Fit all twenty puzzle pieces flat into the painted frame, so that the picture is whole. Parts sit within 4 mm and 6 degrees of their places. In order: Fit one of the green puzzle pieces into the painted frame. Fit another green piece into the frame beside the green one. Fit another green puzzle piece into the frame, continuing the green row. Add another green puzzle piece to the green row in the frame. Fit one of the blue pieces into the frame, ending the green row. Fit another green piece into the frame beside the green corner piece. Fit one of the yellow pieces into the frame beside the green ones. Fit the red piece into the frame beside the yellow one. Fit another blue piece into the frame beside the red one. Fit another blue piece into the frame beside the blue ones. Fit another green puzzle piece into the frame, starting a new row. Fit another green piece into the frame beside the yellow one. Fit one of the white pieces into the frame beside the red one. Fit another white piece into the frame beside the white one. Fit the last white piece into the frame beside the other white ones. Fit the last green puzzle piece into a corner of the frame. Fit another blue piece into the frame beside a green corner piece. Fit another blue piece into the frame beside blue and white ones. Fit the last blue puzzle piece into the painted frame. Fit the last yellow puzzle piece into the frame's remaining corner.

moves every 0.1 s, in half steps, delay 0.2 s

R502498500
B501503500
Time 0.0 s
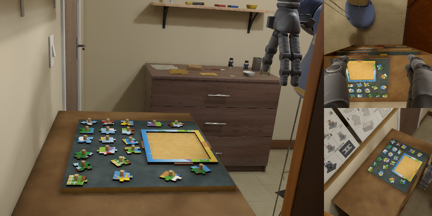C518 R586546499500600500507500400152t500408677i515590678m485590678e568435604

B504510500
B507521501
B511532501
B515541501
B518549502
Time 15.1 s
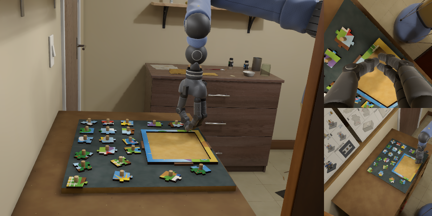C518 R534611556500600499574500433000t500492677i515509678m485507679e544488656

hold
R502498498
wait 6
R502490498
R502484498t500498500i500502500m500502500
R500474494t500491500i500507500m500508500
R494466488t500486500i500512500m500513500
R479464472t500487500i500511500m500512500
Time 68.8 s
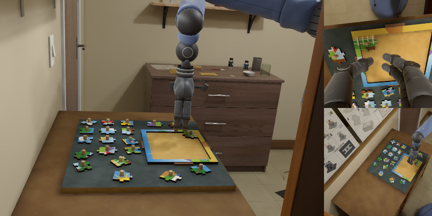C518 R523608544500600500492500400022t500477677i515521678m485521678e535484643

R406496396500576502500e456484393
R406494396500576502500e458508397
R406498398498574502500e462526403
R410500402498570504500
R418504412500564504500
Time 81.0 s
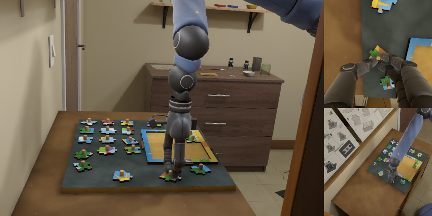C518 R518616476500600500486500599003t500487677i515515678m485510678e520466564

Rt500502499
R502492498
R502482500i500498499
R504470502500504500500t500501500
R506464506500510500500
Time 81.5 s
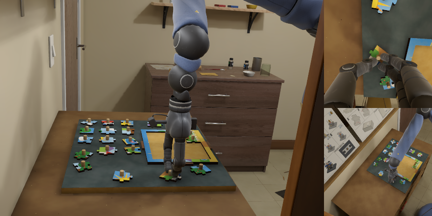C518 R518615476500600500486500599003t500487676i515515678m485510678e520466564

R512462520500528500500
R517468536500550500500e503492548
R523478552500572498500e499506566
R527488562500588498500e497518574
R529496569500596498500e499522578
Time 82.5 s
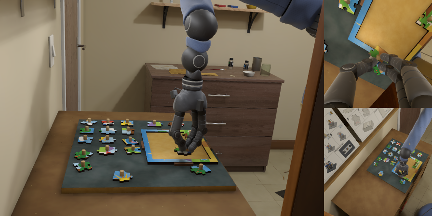C518 R527607501499600499585501552003t500487677i515515678m485510678e521467592

R527500575500598498500e520518584
R527500575502598498500e520520584
R527502573502594498500e522522580
R523508568502586500500e521522576
R519514552500566500500e519520558
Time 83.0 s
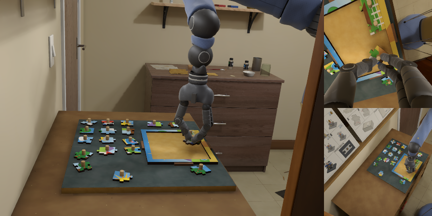C518 R534607521500600499594500465003t500487677i515515678m485511678e525471615

R515518534500544500500
R508518516502524498500
R504516504
R502510498
R502504498
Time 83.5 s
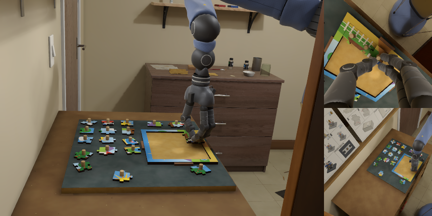C518 R537611532500600499569499427003t500487677i515515678m485511678e529476627

hold
hold
R502498498
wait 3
R500498498500502500500
R498498498500506500500
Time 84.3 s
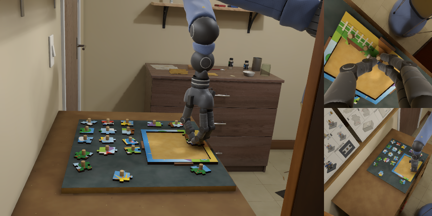C518 R537613532500600500569499428003t500487677i515515678m485511678e528477627

R498498496
R498498496500504502500
hold
R502500498
R502504498
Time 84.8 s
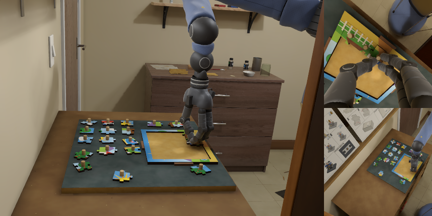C518 R536613531500600499566500425003t500487677i515515678m485511678e528478626

R502506498
R502506498
R502506498
R502504498
R504502498
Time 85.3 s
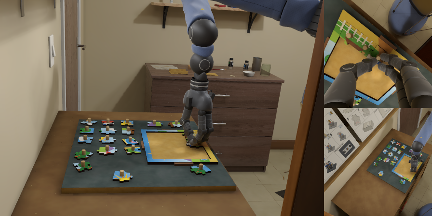C518 R536615531500600499566500425003t500487677i515515678m485511678e528479626

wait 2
R502500498
hold
Ri500499500
R502502498
Rt500499500i500501500m500501500
Rt500497500i500502500m500503500
Rt500496500i500504500m500504500
R502498498t500494500i500505500m500505500
R502494498t500489501i500510500m500512500
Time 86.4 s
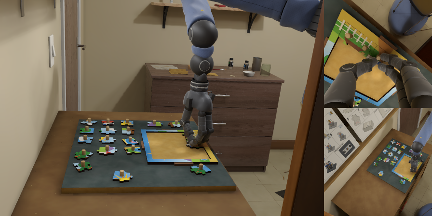C518 R536615531500600500566500425003t500487676i515515678m485511678e528480626

R502490498t500489501i500509500
R502486498t500495500i500503500m500506500
R502478498i500498500m500501500
R500472498500496500500t500501500
R486472492500484500500t500501500e508476502
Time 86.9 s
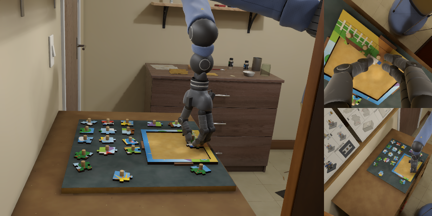C518 R536614531500600499566500425025t500476677i515525678m485522678e528479626

R468476487500468500500
R446484477500444500500
R427490469500426500500
R419496466502418500500e487480458
R419498468500416502500e489468444
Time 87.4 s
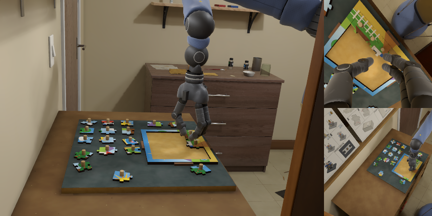C518 R530608529500600499582499443022t500477676i515522678m485522678e529474625

R419496468500416502500e491468452
R421496471500416502500e489482454
R419498472500416502500e489486456
R417500472498416502500e489490450
R417502472498416502500e489492448
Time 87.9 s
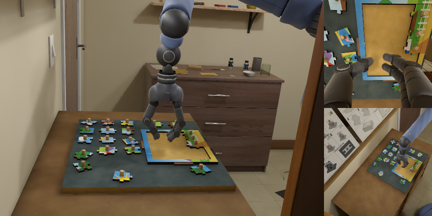C518 R507608521501600500599499516022t500477676i515522678m485522678e526467612

R432502475500428502500e487506460
R452506483500446504500e488516474
R474510490500470504500
R492508496500488502500
R502504498
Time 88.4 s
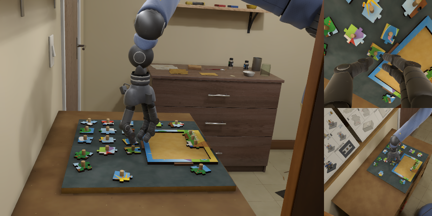C518 R488610514501600500567499574022t500477676i515522678m485522678e523466600

R502500498
hold
hold
hold
R504504498t500505500i500496500m500496500
R504510498
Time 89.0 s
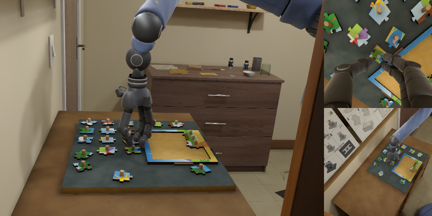C518 R486611514501600500563499577022t500477676i515522678m485522678e522467599

R504516500t500505500i500496500m500496500
R502518500t500505500i500496500m500495500
R502514498t500505500i500496500
R502508498t500505500i500496500m500495500
Rt500505500i500496500m500495500
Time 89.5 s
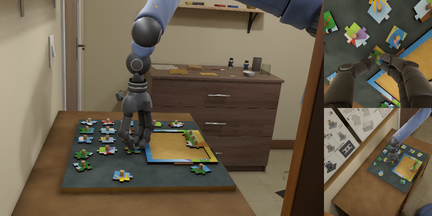C518 R487615514501600500563499577010t500484676i515517678m485516678e521469598

Rt500499500i500501500m500495500
Rt500499500i500501500m500495500
Rm500495500
R502498498t500503500i500498500m500501500
hold
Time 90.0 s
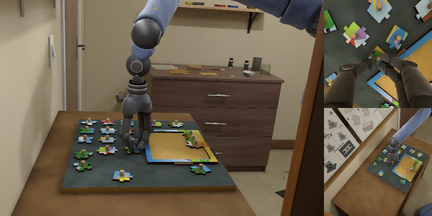C518 R487616514500600500563500577004t500486677i515516678m485509678e521470598

R502490498
R504482498t500502499m500501500
R506472498500502500500
R514464500500510500500
R532462501500528500500
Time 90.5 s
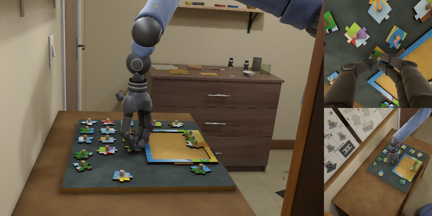C518 R487614514500600500563500577003t500488677i515516679m485511678e522469599

R554466503500546500500
R572478505500564500500e505522542
R584488506500576500500e503532544
R590496508500582498500e503530538
R588498508500582498500e503524530
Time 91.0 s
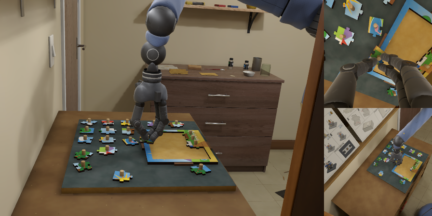C518 R497607515500600500585500553003t500488677i515516679m485511678e524468606

R588500506500582498500e503522528
R586500508500580498500e504516524
R586500508500578498500
R586504510500578498500
R582508510500576498500
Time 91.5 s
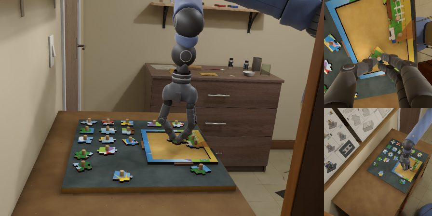C518 R522607518499600499597501475003t500488677i515516679m485511678e525473614

R564514509502560498500e496520506
R544518505502542498500e494520500
R524520502500522498500e496520502
R512518500500508498500
R504510498
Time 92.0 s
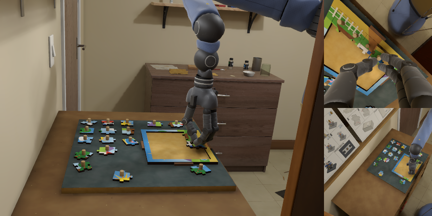C518 R539610521499600500570500429003t500488677i515516679m485511678e524478616

R502502498
hold
R502498498
hold
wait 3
R502498496
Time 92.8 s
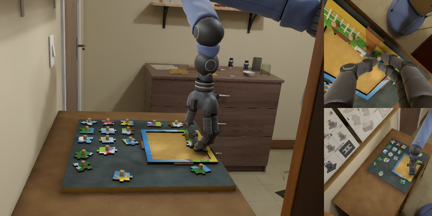C518 R539613521500600500569500428003t500488677i515516679m485511678e523480616

R500498496
R500498498500498502500
hold
R502500498
R502504498
R502508498
